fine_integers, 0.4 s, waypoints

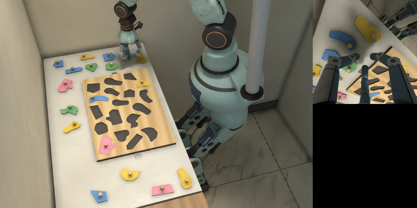R 301 -224 63, -1 1 -100, -13 99 1, 30, tips 0 -23 147, 20 11 146, -20 12 146. Base. Camera 516 1021 1103, -18 -65 -74, -96 27 0
30107,-22420,6328,2070,-31286,-187,3010,0,-2310,14657,1995,1143,14644,-1985,1173,14611,0,0,0

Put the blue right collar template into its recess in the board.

30751,-27238,4413,3885,-31147,-22,3023,0,-2319,14665,2054,1157,14661,-2037,1220,14636,-1,-3,-1
